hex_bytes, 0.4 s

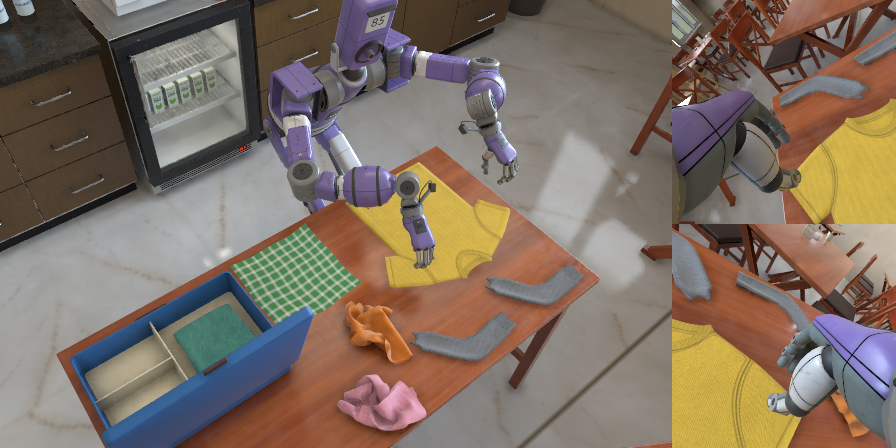R 290 1395 1058, 0 100 0, 37 0 -93, 37, tips 15 21 124, 21 73 126, 4 74 125, -12 75 122. L 514 1281 1276, 0 100 0, -74 0 67, 37, tips 15 -22 124, 21 -73 126, 4 -74 126, -12 -75 122. Base. Camera 1486, 3 77 64, 100 -3 0

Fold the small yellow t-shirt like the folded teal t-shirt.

80780785680080080094D8008008008008008008008008008008008007786E6AAE80C807774950800800800800800800800800800800800800800800800
